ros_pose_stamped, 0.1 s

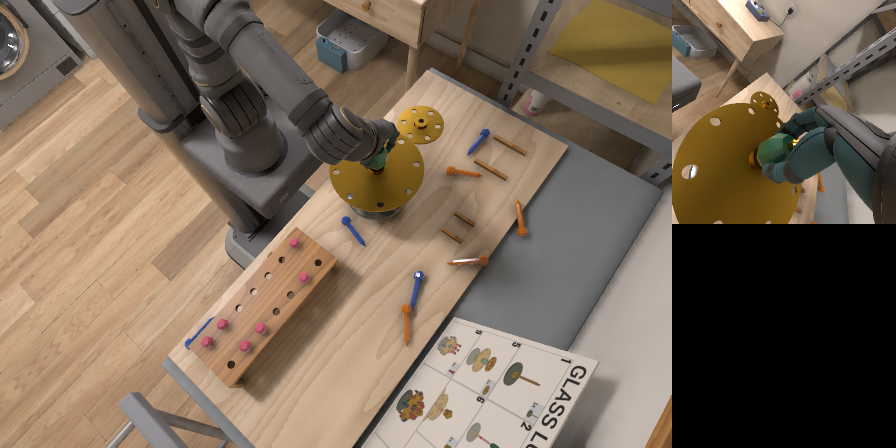R 338 93 172, 1 0 -100, 5 100 0, 34, tips 12 14 104, 20 61 105, 5 61 105. Base. Camera 573 -227 804, -30 24 -92, 77 64 -8
pose: {position: {x: 0.3378, y: 0.0933, z: 0.1717}, orientation: {x: 0.025, y: 1.000, z: -0.002, w: 0.006}}
gripper: {position: 0.0339}
thumb: {thumb_x: 0.0125, thumb_y: 0.0145, thumb_z: 0.1044}
index: {index_x: 0.0205, index_y: 0.0607, index_z: 0.1050}
middle: {middle_x: 0.0048, middle_y: 0.0613, middle_z: 0.1053}
base: {forward: 0.0000, left: 0.0000, turn_left: 0.000}

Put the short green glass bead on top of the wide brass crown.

pose: {position: {x: 0.3381, y: 0.0932, z: 0.1670}, orientation: {x: 0.025, y: 1.000, z: -0.003, w: 0.006}}
gripper: {position: 0.0190}
thumb: {thumb_x: 0.0135, thumb_y: 0.0294, thumb_z: 0.1019}
index: {index_x: 0.0185, index_y: 0.0547, index_z: 0.1041}
middle: {middle_x: 0.0058, middle_y: 0.0538, middle_z: 0.1033}
base: {forward: -0.0001, left: 0.0000, turn_left: 0.000}
